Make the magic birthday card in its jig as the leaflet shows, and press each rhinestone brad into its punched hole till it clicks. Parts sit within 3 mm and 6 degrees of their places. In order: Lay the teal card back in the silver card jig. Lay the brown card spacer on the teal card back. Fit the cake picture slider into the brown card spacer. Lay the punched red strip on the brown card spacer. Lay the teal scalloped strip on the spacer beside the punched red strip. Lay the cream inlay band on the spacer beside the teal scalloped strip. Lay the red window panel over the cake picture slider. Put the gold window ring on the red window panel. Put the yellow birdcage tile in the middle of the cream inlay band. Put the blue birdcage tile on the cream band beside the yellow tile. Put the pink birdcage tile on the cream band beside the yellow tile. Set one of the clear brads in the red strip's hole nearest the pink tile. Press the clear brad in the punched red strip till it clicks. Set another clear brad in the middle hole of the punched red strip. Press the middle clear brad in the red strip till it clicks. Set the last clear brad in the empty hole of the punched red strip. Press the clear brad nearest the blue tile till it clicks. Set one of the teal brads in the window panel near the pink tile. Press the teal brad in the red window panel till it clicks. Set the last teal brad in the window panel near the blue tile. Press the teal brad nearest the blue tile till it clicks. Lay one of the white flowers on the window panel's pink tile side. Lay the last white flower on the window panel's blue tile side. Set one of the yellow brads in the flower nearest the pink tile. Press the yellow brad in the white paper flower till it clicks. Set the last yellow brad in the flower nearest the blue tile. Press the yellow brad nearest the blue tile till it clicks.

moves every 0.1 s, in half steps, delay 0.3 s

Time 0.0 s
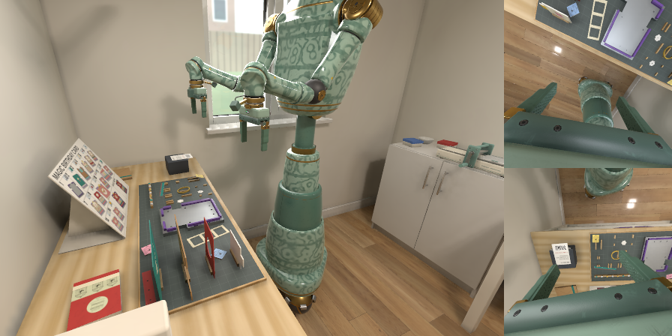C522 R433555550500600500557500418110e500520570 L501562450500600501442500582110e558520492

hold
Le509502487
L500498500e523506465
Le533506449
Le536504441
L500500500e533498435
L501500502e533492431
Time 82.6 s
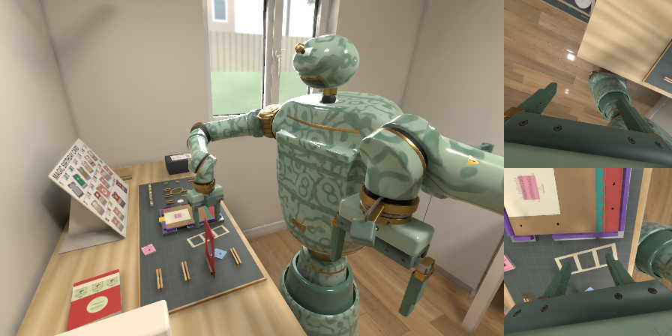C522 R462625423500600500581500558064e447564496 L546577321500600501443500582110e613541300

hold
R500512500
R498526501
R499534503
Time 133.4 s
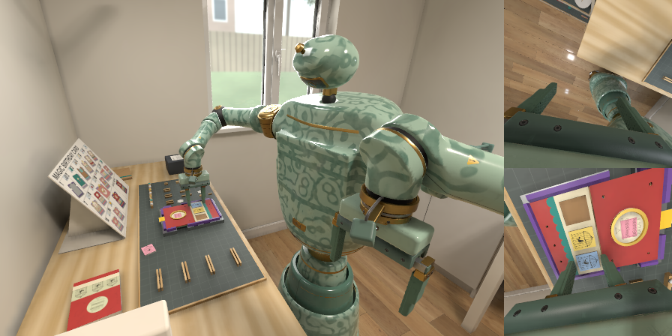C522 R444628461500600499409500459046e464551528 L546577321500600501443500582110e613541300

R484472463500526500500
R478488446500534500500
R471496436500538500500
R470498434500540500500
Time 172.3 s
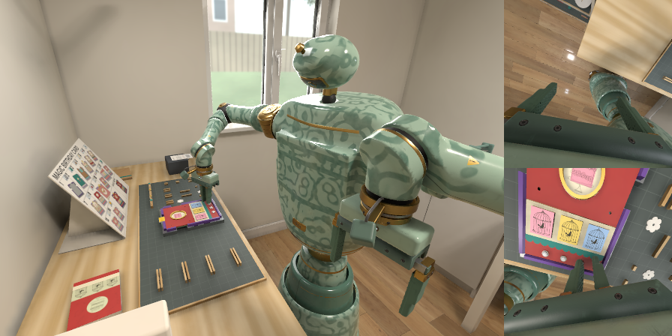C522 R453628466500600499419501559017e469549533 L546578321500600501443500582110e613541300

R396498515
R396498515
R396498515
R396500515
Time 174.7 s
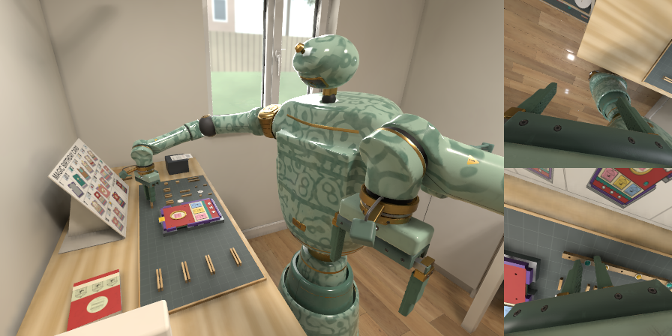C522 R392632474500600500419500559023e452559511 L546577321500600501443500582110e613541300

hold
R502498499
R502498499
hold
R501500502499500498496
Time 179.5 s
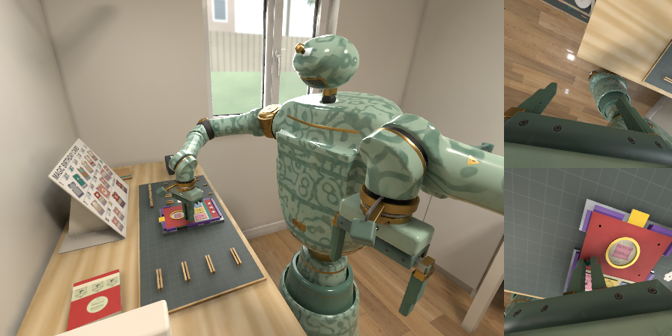C522 R443629435500600500419500559018e450562506 L546577321500600501443500582110e613541300

R501492502
R497486504
R490490507
R484500512
R487510511
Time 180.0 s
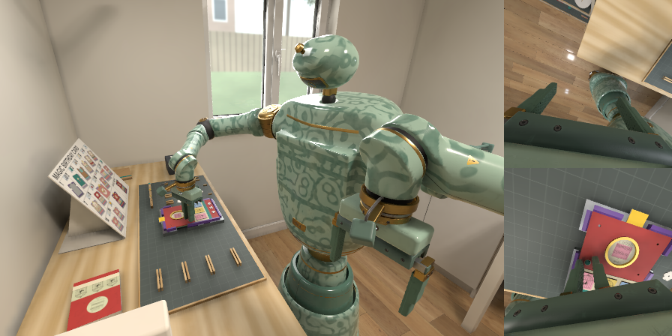C522 R443628435500600500419500559017e450561506 L546577321500600501443500582110e613541300

R495516504
R500516500
R500520500
hold
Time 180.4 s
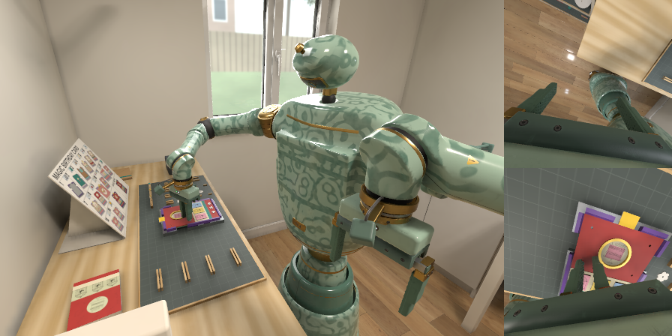C522 R441628436500600500419500559017e451561508 L546577321500600501443500582110e613541300

hold
R499502503
R494486510
R473472531
R453466554
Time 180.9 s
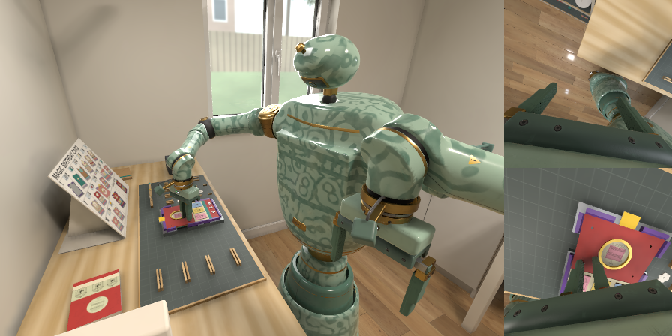C522 R441628436500600499419501559017e451561508 L546577322500600501443499582110e613541300

R436478573
R427492580
R426498582
R426498582501500502503
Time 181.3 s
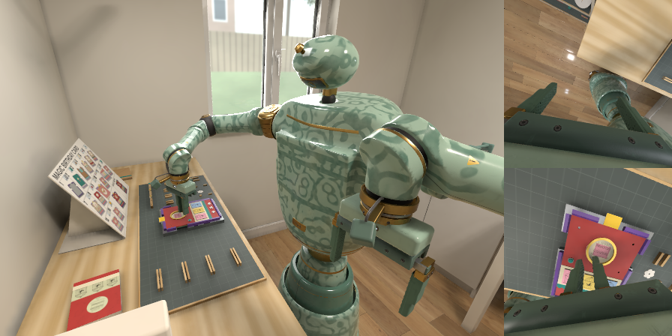C522 R435624442500600500419500559017e453558512 L546577321500600501443499582110e613541300

R426498582
R425500583
R426500585
R426500582
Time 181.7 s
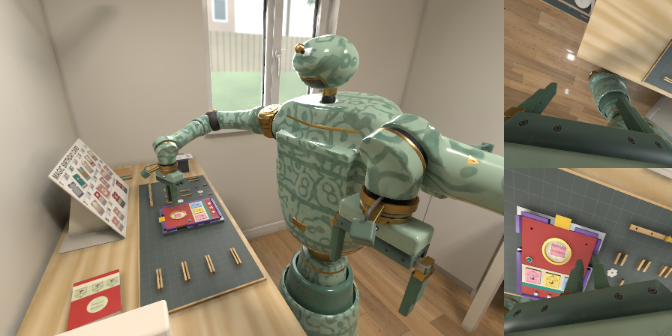C522 R420623459500600500419500559018e457554520 L546577321500600501443499582110e613541300

R426498582
R426498582
R425500583
R426502580501500502503e477502467
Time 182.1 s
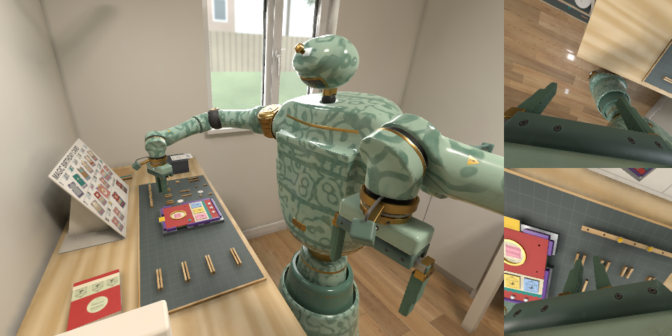C522 R404623477500600500419500559020e459553522 L546577321500600501443500582110e613541300

R431508573
R441514562
R465514539501500502500
hold
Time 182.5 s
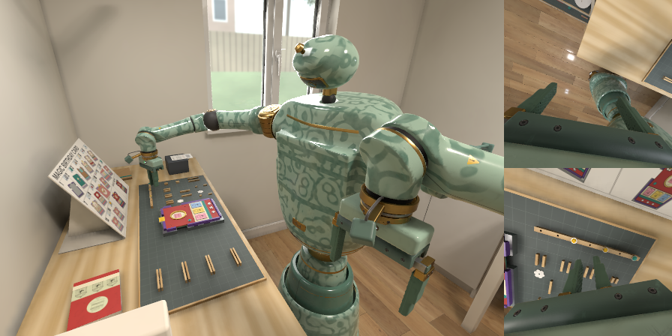C522 R388623494500600500419501559023e455554518 L546577321500600501443500582110e613541300

hold
hold
R499500498500500500500
hold
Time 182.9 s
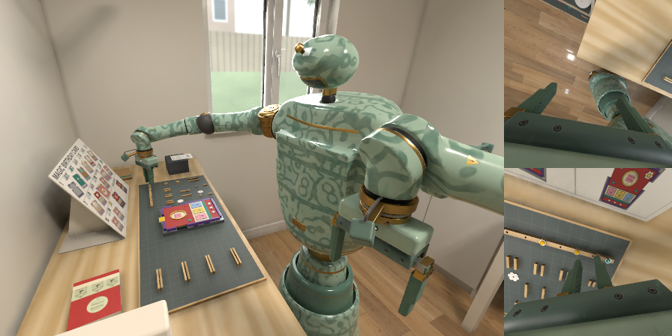C522 R380625503500600499419500559023e451556510 L546577321500600501443500582110e613541300

hold
R502498499
hold
hold
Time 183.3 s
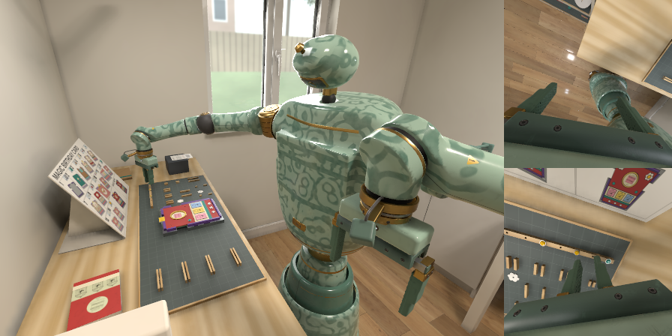C522 R380625503500600499419500559023e451556510 L546577321500600501443500582110e613541300

hold
hold
R501498502
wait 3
B499497500
B498488500
B496478500
B495473500
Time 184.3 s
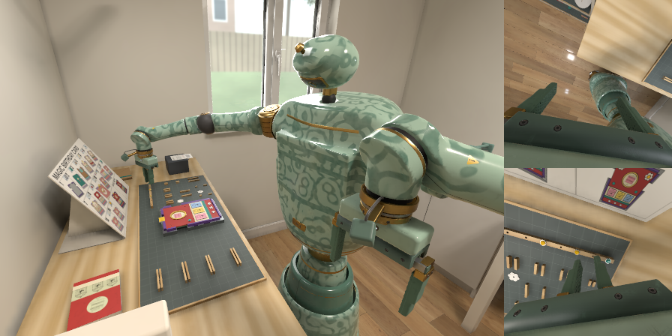C522 R380625503500600500419500559023e451556510 L546577321500600501443500582110e613541300

R500502504 B495476500
B497487501
hold
hold
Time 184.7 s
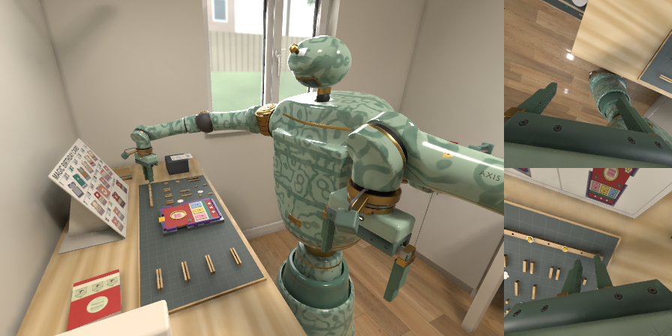C522 R377625510500600500419500559023e448556517 L543577329500600501443500582110e610541307

hold
hold
hold
R502498499
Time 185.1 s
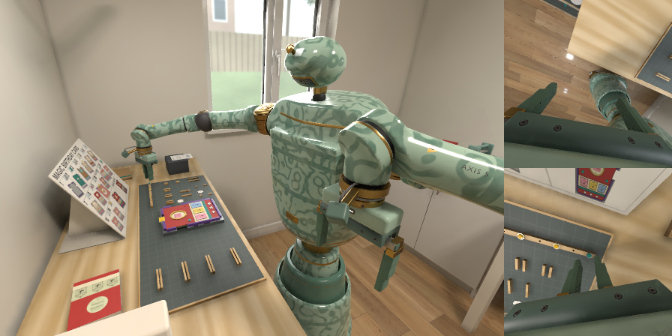C522 R376625512500600500419500558023e447556520 L542578331500600501443499582110e609541310

hold
hold
R498510501
R497520499
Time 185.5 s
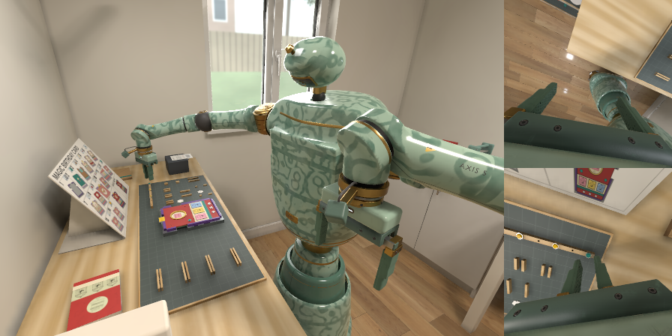C522 R376625513500600500419500558023e447556520 L542577332500600501443500582110e609541310

R498526496502500499500
R496526497
R499518498
R500510500
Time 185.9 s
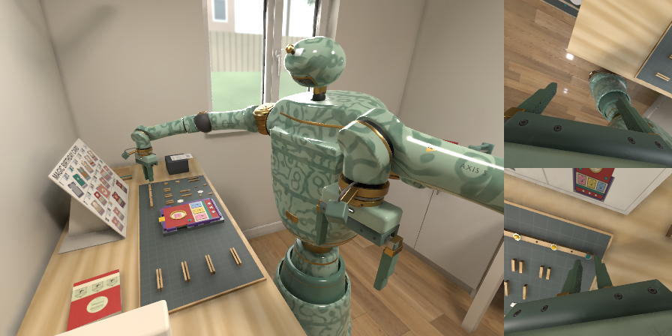C522 R375627512500600499419500558023e446557519 L542577332500600501443500582110e609541310

hold
hold
hold
R500500500500500500496
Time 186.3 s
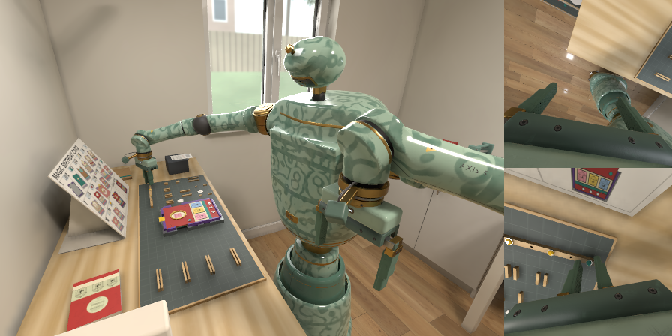C522 R375631512500600500419500559023e445559516 L542577332500600501443500582110e609541310

hold
R500498500500500500496
hold
R502498499501500502496
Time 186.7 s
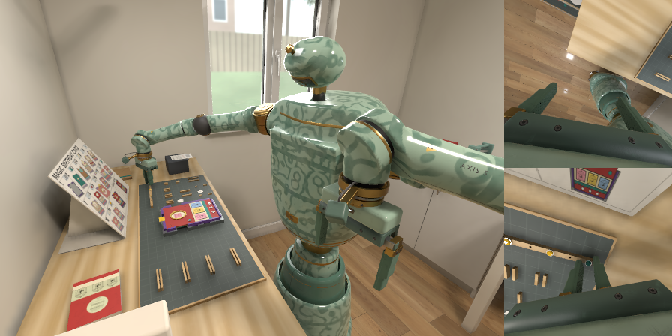C522 R375632512500600500419500559019e445559516 L542577332500600501443500582110e609541310

hold
R501500502500500500497
hold
hold
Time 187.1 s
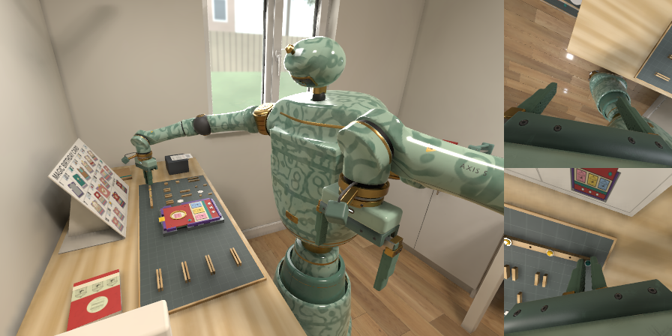C522 R375632512499600501419499558012e445559517 L542577332500600501443500582110e609541310

hold
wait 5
R502482499
R508466494
R528456475
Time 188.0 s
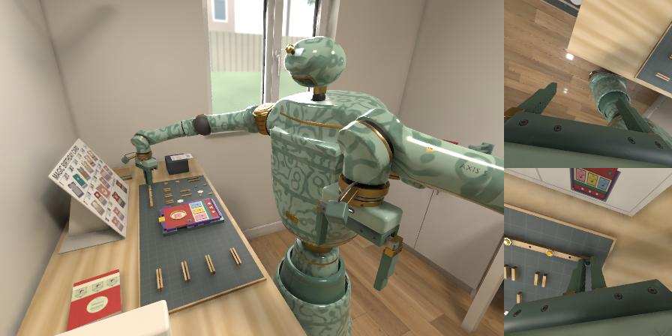C522 R375632512500600501419499558011e445559517 L542577332500600501443500582110e609541310

R553460454
R572474438
R583490429
R586500425
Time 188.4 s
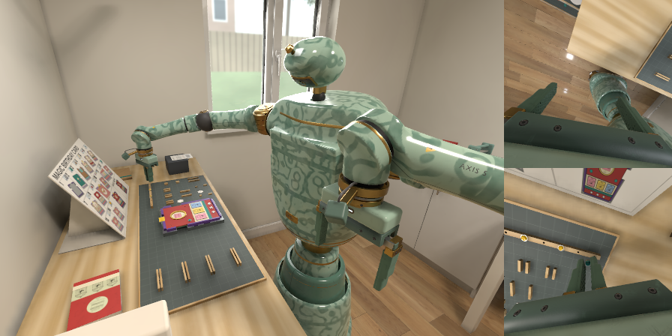C522 R380624507499600501419499558011e450554526 L542577332500600501443500582110e609541310

R586500425
R586500425
R585500423
R586502425
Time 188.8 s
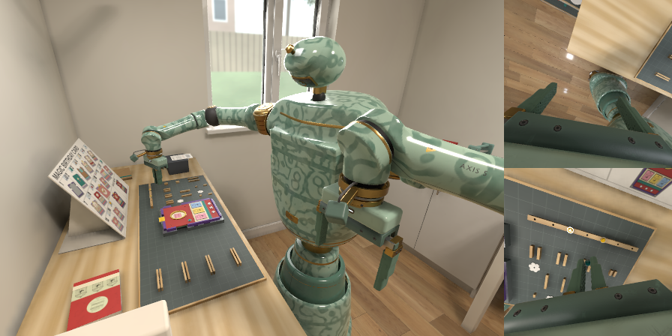C522 R395623494499600501419498558011e455552533 L542577332500600501443500582110e609541310

R586502425
R588500424
R586502425
R578512431
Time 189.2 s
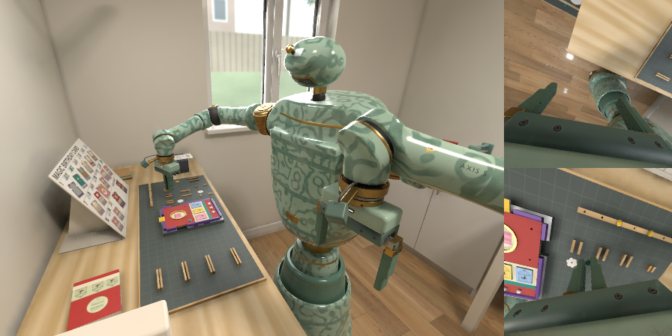C522 R413623479499600501419498559011e457552535 L542577332500600501443500582110e609541310

R565518442
R539514466
hold
R504500498
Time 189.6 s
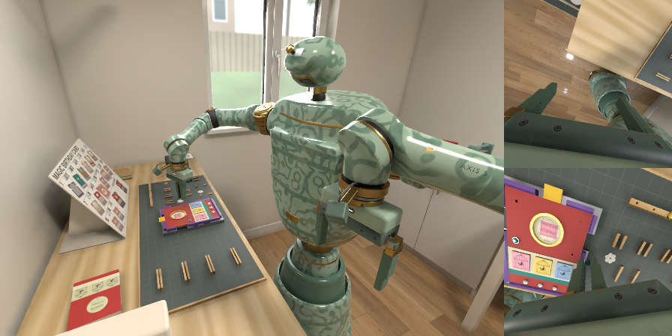C522 R431625463499600501419499559011e453555531 L542577332500600501443500582110e609541310

hold
hold
R498500496
R497502493
R497506490
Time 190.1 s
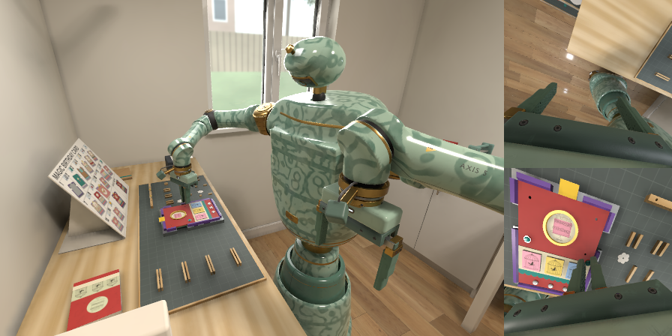C522 R433626461499600500419499559011e453556530 L542577332500600501443500582110e609541310

R497508488
R498510492497500499500
R499510498
R501508502500500500500e498492501
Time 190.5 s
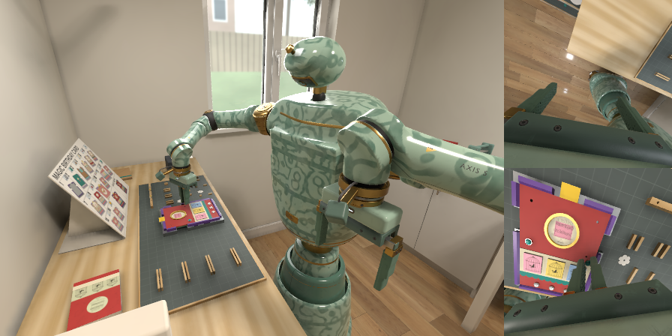C522 R433627460500600500419499559011e452557528 L542577332500600501443500582110e609541310

Re496494497
R500500500
hold
hold
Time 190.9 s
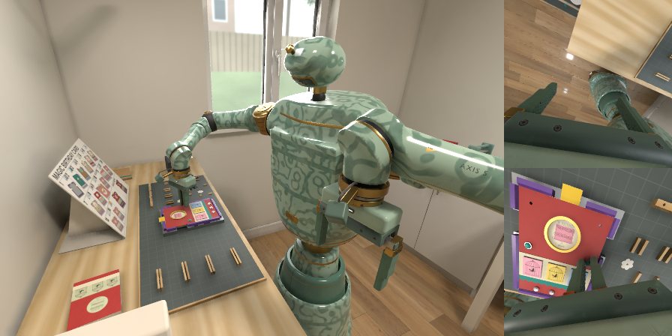C522 R433629459500600500419500559011e451557528 L542577332500600501443500582110e609541310

R500500500500500500506
hold
hold
hold
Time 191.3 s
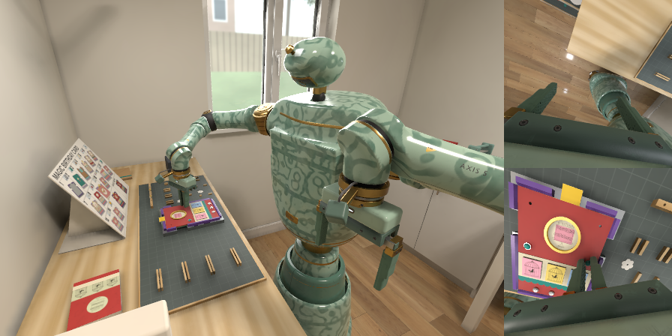C522 R433629459500600500419500558011e451557527 L542577332500600501443500582110e609541310

R501498502
R501494502
R501490502
R494488505
R486492509
R486500509
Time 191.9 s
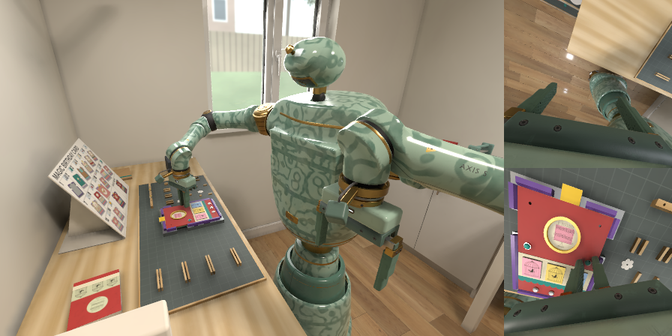C522 R432628459500600500419500558017e451557528 L542577332500600501443500582110e609541310

R492508506
R495512504
R499514503
R499518503
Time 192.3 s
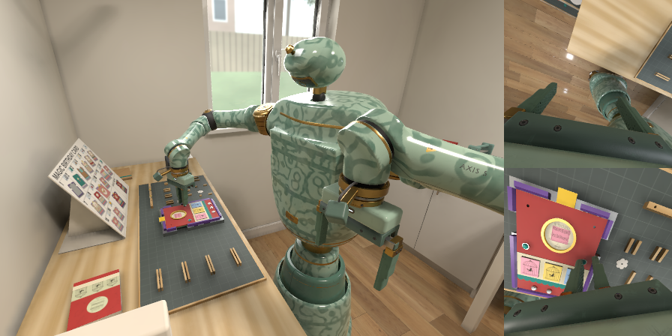C522 R430627460500600500419500558017e452556528 L542577332500600501443500582110e609541310

R499520503
hold
hold
R499508503
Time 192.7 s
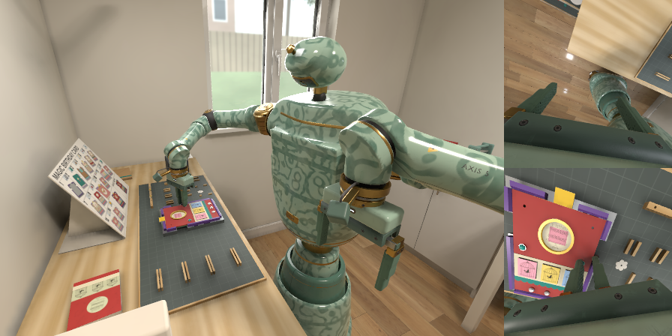C522 R430628461500600499419500558017e452556528 L542577332500600501443499582110e609541310

R498498505
R493480517501506502500
R486464531501512502508
R478470555501516502500
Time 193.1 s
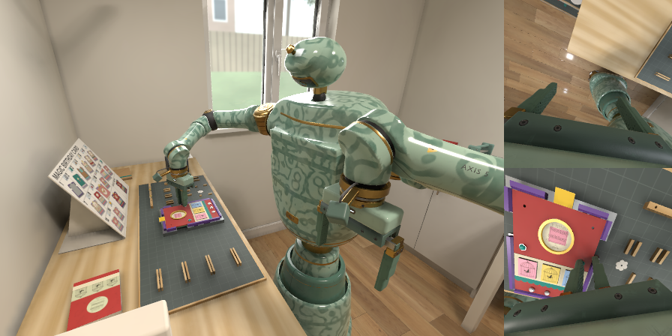C522 R430628461501600499419501558017e452556528 L542578332500600501443499582110e609541310

R470492570500518500515
R470516566500518500500
R478526551500514500500
R489520528500508500500
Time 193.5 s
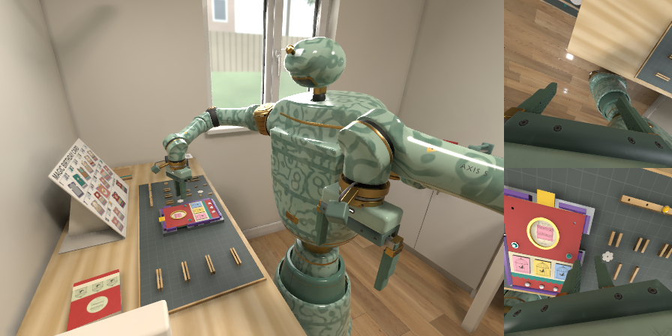C522 R426623469500600500424500565036e455553533 L542577332500600501443499582110e609541310

R496506511
hold
hold
R500514500
